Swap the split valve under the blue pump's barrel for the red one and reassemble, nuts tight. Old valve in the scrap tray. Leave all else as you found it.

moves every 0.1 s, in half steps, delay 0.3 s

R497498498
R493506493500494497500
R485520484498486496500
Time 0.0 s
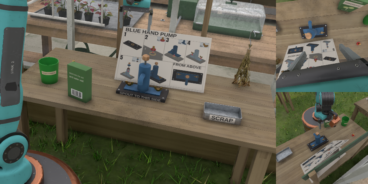C529 R504627611500600500401500512110

R474538474496474492500
R465554463494460488500
R463562456490448483500
R464558454489442482500
R471550459486438482500
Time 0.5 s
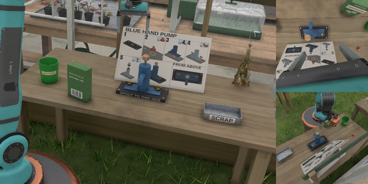C529 R501634607504600498400504497110

R477540464483438483500
R483532465480440483500
R486526468479440485500
R490524466476442485500
R493526465473442486500
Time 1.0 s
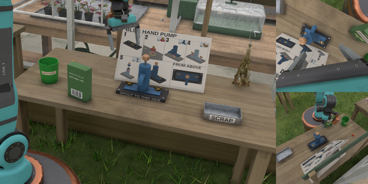C529 R495646598521597492414514450110

R497526463472446487500
R504528461471450489500
R510526463474460491500
R511520468479470495500
R508512479488482496500
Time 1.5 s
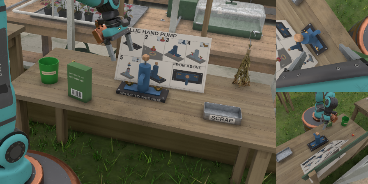C529 R494652590536592485447508416110

R505504489494492498500
hold
hold
hold
hold
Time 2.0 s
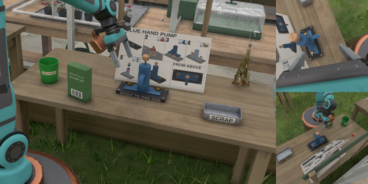C529 R496656586541589482460500408110

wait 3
R497496498
hold
R497496498
R497496498
hold
hold
R500500500500500500460
R500512510502500501460
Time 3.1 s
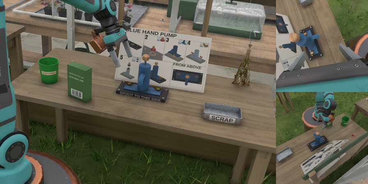C529 R496655586541589482460500409110

R502526524503500502460
R503550544506500502460
R505568561508498503460
R507580572509498504460
R508584575510498507474
R506582574510500507500
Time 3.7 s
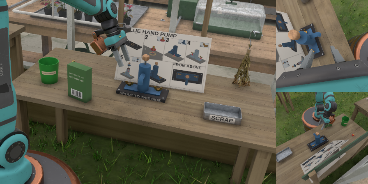C529 R496662591540590484460502409035

R506576566508500506500
R504560552506500505500
R501540536
R499518519
R498506506
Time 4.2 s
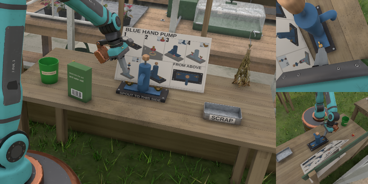C529 R498681608536593490460505409000

hold
hold
hold
hold
hold
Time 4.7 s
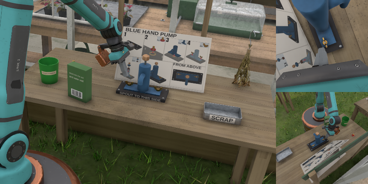C529 R498685611535593491460506409000

R513512502503502492500
R525528506504502488500
R519534504
R503528500500500497500
R485512494498500506500
R478502489496498509500
R479496482492498511500
R482496474487500508500
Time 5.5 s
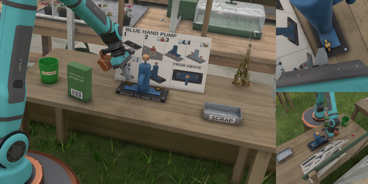C529 R501691612539592491459509409000

R489496467484500505500
R494498461479500502500
R509498457478500494500
R525500459478500486500
R541500471485500477500
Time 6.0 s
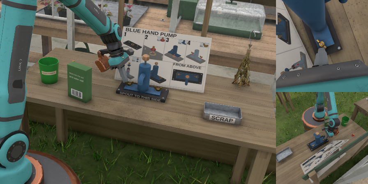C529 R498691607533593484460498408000

R554500487494500471500
R550498516510498473500
R535498543522498479500
R507496555529498494500
R483496554529498508500
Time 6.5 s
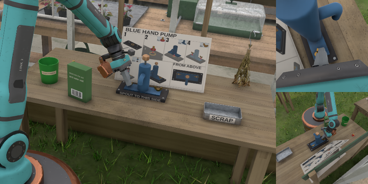C529 R506692601546585473459494409000

R459496539522498521500
R446494520512498528500
R445494494497498528500
R454494471485498524500
R474496454476500512500
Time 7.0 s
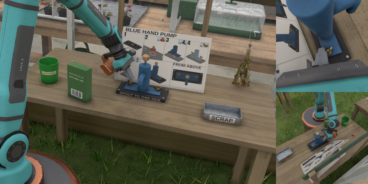C529 R504691611544589490460510409000

R496498445473500503500
R520498448474500488500
R540498462481500479500
R553500489494500471500
R554500514508500471500
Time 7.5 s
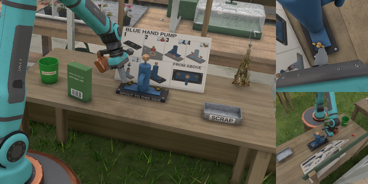C529 R498691604534591478460493409000

R539498538521498478500
R520498554529498487500
R493496554528498503500
R464496543523498516500
R446494520513498527500
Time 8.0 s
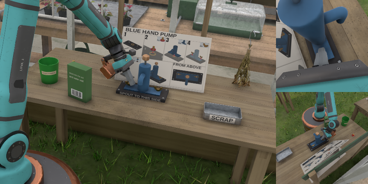C529 R508691605550584480460502409000

R441494499502498528500
R452494475488498526500
R469496458477500518500
R492496447472500504500
R513498448474500491500
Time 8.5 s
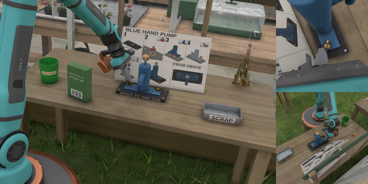C529 R500691611538592490460506409000

R537498460480500480500
R552500476488500472500
R554500504503500472500
R543498533518498476500
R520496554527498487500
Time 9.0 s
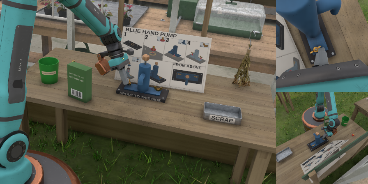C529 R501691601540588473460491409000

R498494558530498500500
R471496546525498513500
R452494529518498523500
R444494506504498528500
R447494481490498527500
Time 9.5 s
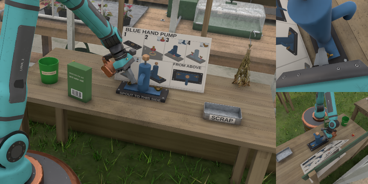C529 R508691609549586486460508409000

R465496460479500519500
R483498448474500508500
R509498447474500496500
R530498455477500484500
R549498476487500473500
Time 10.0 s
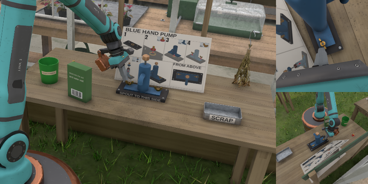C529 R498691608533593484460498408000

R557500497498498469500
R549498518510498473500
R531498535519498481500
R510496544525500493500
R493496547526498502500
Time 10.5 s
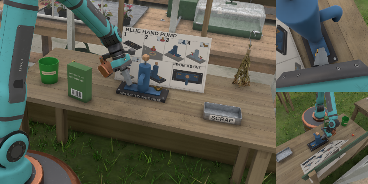C529 R506691601547584474460494409000

R476494540522498511500
R463494527516498519500
R455496511508498523500
R454496499502498524500
R459496485492498521500
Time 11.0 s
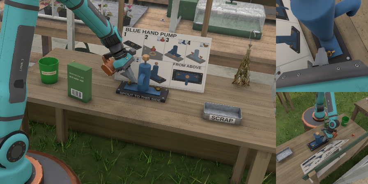C529 R507691611548587489460510409000

R466494473485500517500
R478496462480500510500
R492498457479500505500
R509500457478500496500
R523500462479500488500
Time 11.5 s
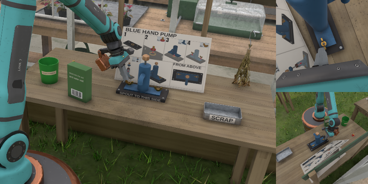C529 R498690609534593486460501408000

R534498470484498481500
R541498481490498476500
R542498501500498476500
R539498521511500478500
R531498535520500482500
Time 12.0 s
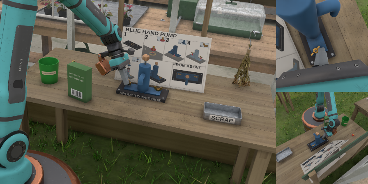C529 R502691600540588473460490409000

R520496544524498488500
R498496543524498498500
R479494542523498509500
R465494531519498519500
R458496521512498521500
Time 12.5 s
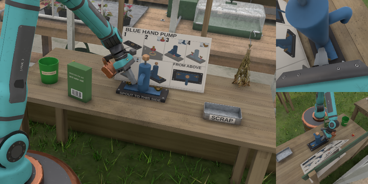C529 R509691607552584482460505409000

R460496508505498521500
R467496498500498517500
R481496496
R491496496499500504500
hold
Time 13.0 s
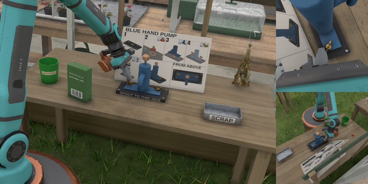C529 R501690612540591491460509409000

hold
hold
hold
R500490500501500498500
R502482501
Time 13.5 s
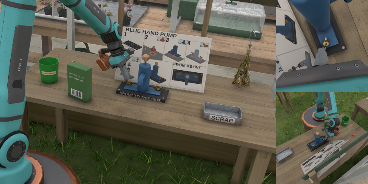C529 R500690612537592491460507409000

R500476503
R498478503503500500500
R498484503
hold
hold
hold
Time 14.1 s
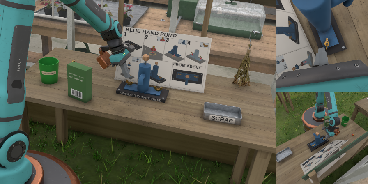C529 R500687612538592492460509409000

hold
R506498482492500497533
R514498468486500495500
R518508461483500493500
R516518467485500494500
R509524477489500495500
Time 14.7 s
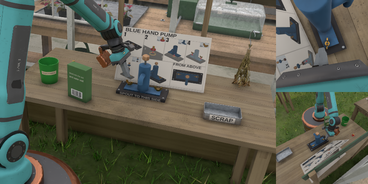C529 R501686611538592490460507409015

R503522490
R500512497498500499500
R498504499
hold
hold
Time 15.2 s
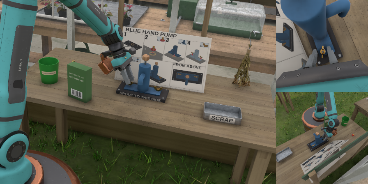C529 R504691606542589482460500408033

hold
R498496499500500500467
hold
hold
hold
hold
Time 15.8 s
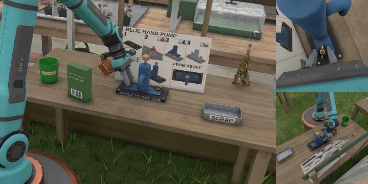C529 R504691606542589482460500408017

hold
R500494500500486500500
R500488500500472500500
R500488500501474498500
hold
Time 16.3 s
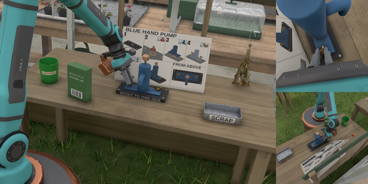C529 R504691606542589482462500408015

hold
hold
R494482501
R488472503
R466476513
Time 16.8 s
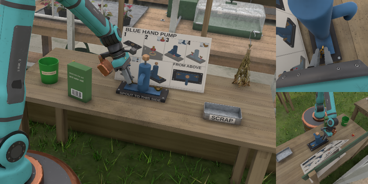C529 R504690606544589488473500404015

R445494522
R421512534
R410524539
R421538534
R441546524
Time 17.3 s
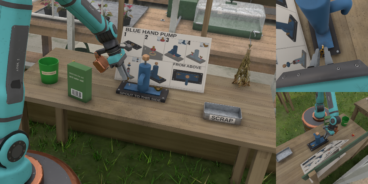C529 R495688610544589488472500404015

R467544511
R485534504
R496516499
hold
hold
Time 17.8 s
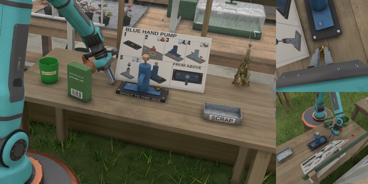C529 R483697615544589488472500404015

hold
R498502499500500500515
hold
hold
R501496498
R501484498
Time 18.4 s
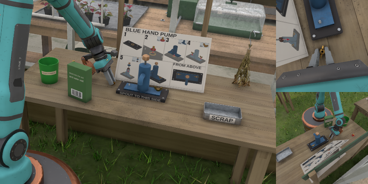C529 R483698615544589488473500404030

R501466498
R508444499504506501500
R521428498509518501500
R543426499516532502500
R558436498523548502500
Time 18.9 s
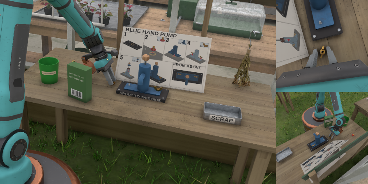C529 R483695615544589488472500404030

R571448497527556500500
R574454497529562501500
R571460497529562501500
R567462497529562501500
R562466496526562502500
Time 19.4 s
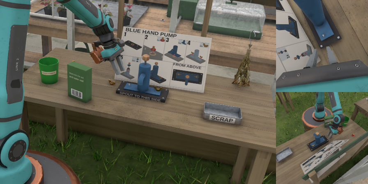C529 R495681615539592489443514419030

R558468495525564503500
R552474496524564505500
R550478496524564505500
R545482496524564505500
R542484493522564506500
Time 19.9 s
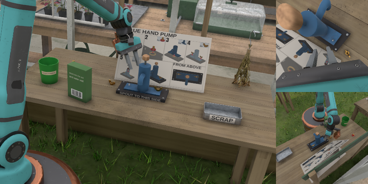C529 R510674614531595491411525461030

R538488495520564507500
R535492496519564509500
R531494495517566507500
R529494494517566507500
R529494494516566509500
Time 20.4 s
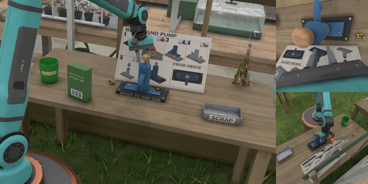C529 R521670614522597494404522515030

R530496492515566511500
R529496491512566511500
R527498487512566511500
R523500485509566511500
R523502482508566513500
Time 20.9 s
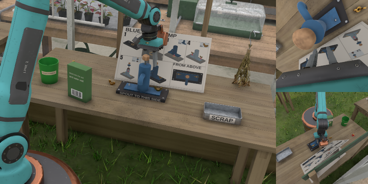C529 R528670612512599498424510564030

R521504478507566515500
R519504474505566514500
R518504469502566514500
R515506466501566516500
R515510462501568516500
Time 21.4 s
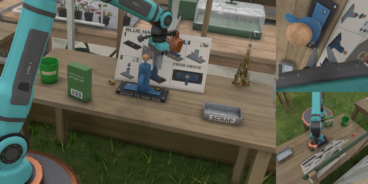C529 R534671609501600501468499595030

R511512458498566516500
R510512453497566518500
R508514451496564519500
R507522453495558516500
R504538461495548514500
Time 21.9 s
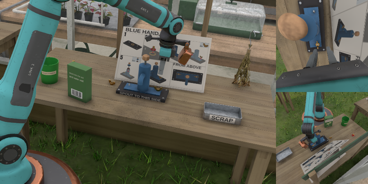C529 R537674600490599504521498598030

R501546471496534509500
R500548483496518505500
R499536492498508503500
R498518496
R498504499500500500500
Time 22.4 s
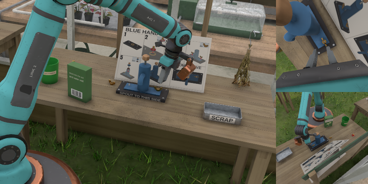C529 R539682592480598507557505582030

hold
hold
hold
hold
hold
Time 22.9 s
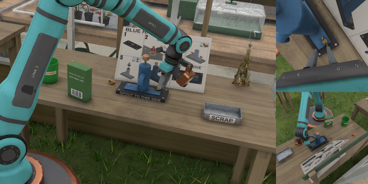C529 R539686591480598507558506581030

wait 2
R493498500500500503470
R487502501502500504500
R484506498501500506500
R485508497500500507500
R490510497
R496512499
R502516501501500498500
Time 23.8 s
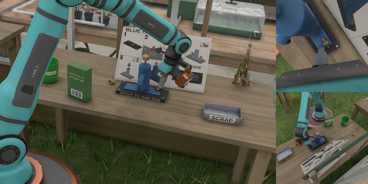C529 R537687591477597507558508581000

R507518500502500494500
R515512503504500491500
R519502509505500489500
R518496516510500490500
R515496523513500489500
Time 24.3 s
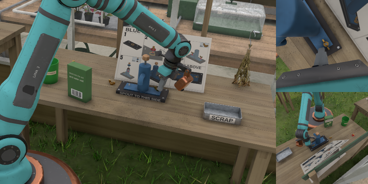C529 R538691592478597508558506581000

R509498531517500493500
R502498538520500497500
R487498542522500506500
R469498539523498516500
R452498522514498525500
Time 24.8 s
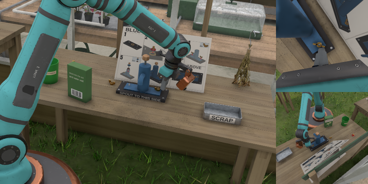C529 R541691597484597518558495581000

R444498496499500529500
R451496465482500524500
R470496443472500514500
R502494442471498499500
R533494455476498482500
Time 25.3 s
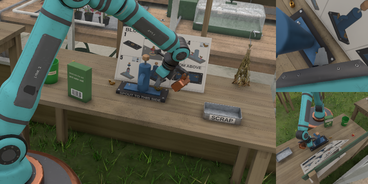C529 R532691600468592523558500581000

R552494479488498472500
R557494507505498469500
R543496533519500477500
R522498551527500487500
R490500555529500504500
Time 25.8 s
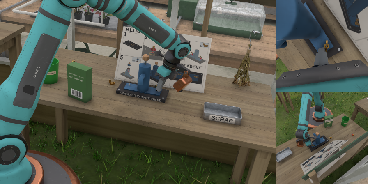C529 R538691593479597510558504581000

R463500547527498517500
R445498517513498527500
R442496488494500528500
R456494458479500522500
R476494441469498512500
